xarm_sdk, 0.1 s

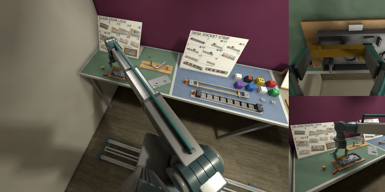R 618 618 932, -5 0 -100, 1 -100 0, 86. Camera 19 189 1642, 48 14 -86, 29 -96 0
arm.set_servo_cartesian([617.8, 618.2, 932.5, -179.8, 2.9, 0.5])
arm.set_gripper_position(765)

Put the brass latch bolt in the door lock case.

arm.set_servo_cartesian([617.1, 620.2, 933.2, -180.1, 0.0, 0.4])
arm.set_gripper_position(679)
